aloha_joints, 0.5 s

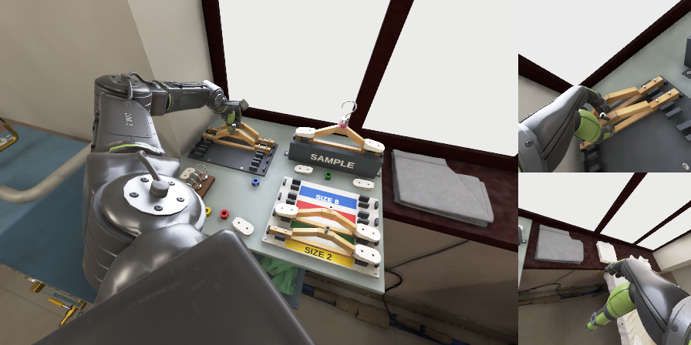R joints 94 27 -64 87 -120 96 -129, 579 -113 399, 0 0 -100, 100 0 0, 96, tips 15 -12 123, 21 106 124, 4 106 125, -13 107 122, -28 104 102. L joints 59 84 -86 61 89 -30 19, 417 717 90, 0 0 -100, -81 -58 0, 24, tips 15 -27 125, 24 -66 125, 6 -66 125, -10 -40 66, -22 -39 60. Torso joints 468. Base. Head 54 48. Camera 70 67 639, 39 54 -74, 81 -59 0
[1.038, 1.466, -1.496, 1.061, 1.546, -0.517, 0.324, 0.25, 0.015, -0.027, 0.125, 0.024, -0.066, 0.125, 0.006, -0.066, 0.125, -0.010, -0.040, 0.066, -0.022, -0.039, 0.060, 1.641, 0.475, -1.124, 1.517, -2.088, 1.682, -2.245, 1.00, 0.015, -0.012, 0.123, 0.021, 0.106, 0.124, 0.004, 0.106, 0.125, -0.013, 0.107, 0.122, -0.028, 0.104, 0.102, 0.468, 0.000, 0.000, 0.000, 0.944, 0.833]

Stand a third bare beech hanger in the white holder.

[1.024, 1.456, -1.501, 1.048, 1.556, -0.499, 0.320, 0.00, 0.015, -0.036, 0.125, 0.024, -0.057, 0.125, 0.006, -0.057, 0.125, -0.010, -0.040, 0.066, -0.021, -0.039, 0.060, 1.641, 0.475, -1.124, 1.517, -2.087, 1.683, -2.244, 1.00, 0.015, -0.012, 0.123, 0.021, 0.106, 0.124, 0.004, 0.106, 0.125, -0.013, 0.107, 0.122, -0.028, 0.104, 0.102, 0.468, 0.000, 0.000, 0.000, 0.943, 0.833]
